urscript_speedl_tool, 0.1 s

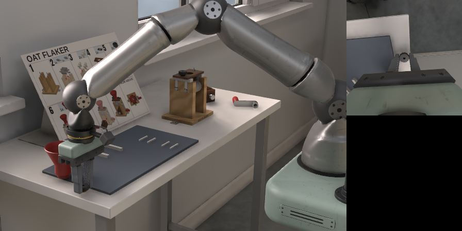R -211 622 1261, 0 100 0, -54 0 -84, 27. Camera 647, 0 33 94, 100 -1 0

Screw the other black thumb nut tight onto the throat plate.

speedl(in_tool([-0.020, -0.155, -0.099, -0.01, -0.01, -0.39]), a=5)
rq_move(205)
